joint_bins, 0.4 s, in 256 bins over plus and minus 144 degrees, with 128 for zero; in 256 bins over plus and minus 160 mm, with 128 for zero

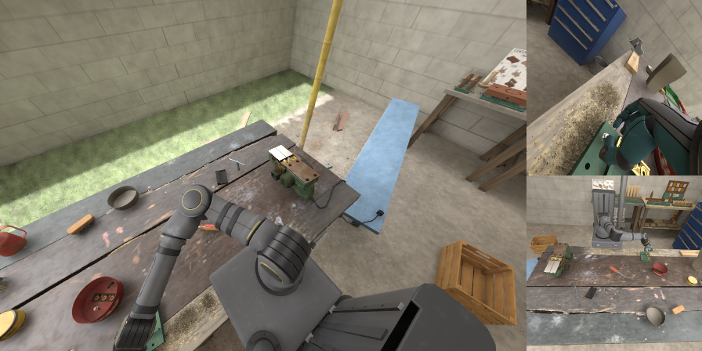R joints -15 85 72 111 -126 47 59, 157 463 834, 0 0 -100, 10 100 0, 8, tips 15 25 90, 15 55 91, 5 37 62. Torso joints 593. Base. Head -38 52. Camera -1 113 1559, 49 -39 -78, -62 -78 0

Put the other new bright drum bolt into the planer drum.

128 129 126 127 128 125 126 25 128 128 128 128 128 128 128 128 128 128 128 128 128 128 128
